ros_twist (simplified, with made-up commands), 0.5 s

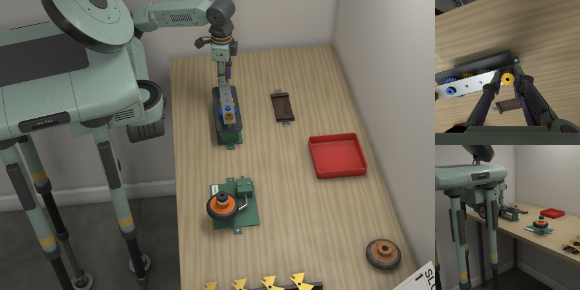R 516 132 129, 0 0 -100, 47 88 0, 24. Base. Camera 122 -1267 1337, 17 67 -72, 96 -29 -4

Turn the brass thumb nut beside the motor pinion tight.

twist: {linear: {x: 0.000, y: 0.000, z: -0.001}, angular: {x: 0.00, y: 0.00, z: 0.83}}
gripper: {position: 0.039}
cmd_vel: {linear: {x: 0.000, y: 0.000}, angular: {z: 0.000}}
